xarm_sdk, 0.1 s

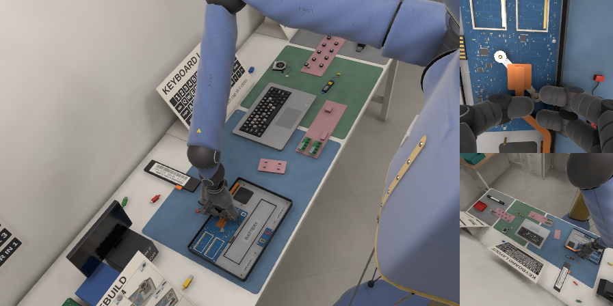R 667 -40 24, 8 -5 -100, 97 -24 9, 4, tips 0 -15 159, 15 13 161, -15 11 160. Base. Camera 207 581 1239, 33 -55 -77, -92 -35 -14
arm.set_servo_cartesian([666.6, -40.2, 24.1, 174.7, 1.9, 75.8])
arm.set_gripper_position(21)
arm.move_thumb(0.0, -14.7, 158.6)
arm.move_index(15.2, 12.6, 161.0)
arm.move_middle(-15.2, 10.6, 160.3)
base.move(0.0, 0.0, 0.0)

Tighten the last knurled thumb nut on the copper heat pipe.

arm.set_servo_cartesian([667.0, -40.4, 22.8, 174.7, 1.8, 75.7])
arm.set_gripper_position(6)
arm.move_thumb(0.0, -13.0, 157.0)
arm.move_index(15.2, 10.2, 159.0)
arm.move_middle(-15.2, 9.6, 159.3)
